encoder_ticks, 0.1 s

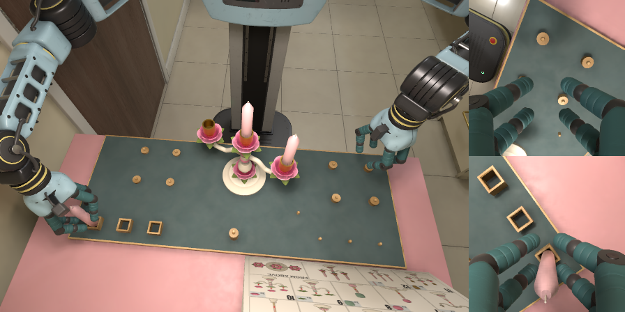R joints 80 42 -81 46 -82 75 -144, 636 -352 101, 18 25 -95, 82 -57 0, 12, tips 18 -14 131, 19 14 131, -19 17 132, -19 -17 132. L joints 81 65 -81 111 87 -92 -108, 446 274 143, 0 0 -100, 90 45 0, 26, tips 19 21 131, 19 -21 131, -19 -21 131, -19 21 131. Torso joints 682. Base. Camera 783 -6 696, -48 -5 -87, -9 100 -1
2956,2528,1126,2574,1110,2902,414,12,18,-14,131,19,14,131,-19,17,132,-19,-17,132,2972,2787,1130,3314,3036,996,823,26,19,21,131,19,-21,131,-19,-21,131,-19,21,131,682,0,0,2048

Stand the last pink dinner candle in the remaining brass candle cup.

2979,2533,1129,2584,1108,2927,424,13,18,-14,131,19,15,131,-19,13,131,-19,-13,131,2972,2787,1130,3314,3036,996,823,26,19,21,131,19,-21,131,-19,-22,131,-19,21,131,682,0,0,2048
